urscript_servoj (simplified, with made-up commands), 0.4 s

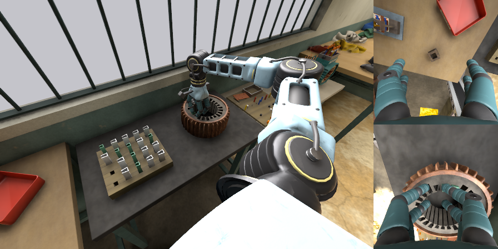R joints 104 84 -112 90 -87 87 -158, 415 -495 125, -8 2 -100, 96 -27 -8, 22, tips 19 -20 131, 19 19 130, -19 20 131, -19 -19 131. L joints 118 52 -107 86 -73 97 -57, 510 295 287, 0 0 -100, 0 -100 0, 112, tips 19 66 131, 19 -66 131, -19 -66 131, -19 66 131. Torso joints 650. Base. Head -49 46. Camera 106 -61 591, 45 -52 -72, -75 -66 0
right: servoj([1.8225, 1.4583, -1.9466, 1.5783, -1.5121, 1.5219, -2.7569])
right: rq_move(205)
right: set_thumb([0.019, -0.020, 0.131])
right: set_index([0.019, 0.019, 0.130])
right: set_middle([-0.019, 0.020, 0.131])
right: set_ring([-0.019, -0.019, 0.131])
left: servoj([2.0670, 0.9068, -1.8618, 1.5056, -1.2780, 1.6963, -0.9973])
left: rq_move(0)
left: set_thumb([0.019, 0.066, 0.131])
left: set_index([0.019, -0.066, 0.131])
left: set_middle([-0.019, -0.066, 0.131])
left: set_ring([-0.019, 0.066, 0.131])
set_torso([0.650])
set_base([0.000, 0.000, 0.0000])
set_head([-0.8533, 0.8075])

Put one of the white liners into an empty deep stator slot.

right: servoj([1.8601, 1.4576, -1.8957, 1.6256, -1.5057, 1.6092, -2.5288])
right: rq_move(201)
right: set_index([0.019, 0.020, 0.132])
right: set_ring([-0.019, -0.020, 0.131])
set_base([0.000, 0.000, 0.0005])
set_head([-0.8505, 0.8073])
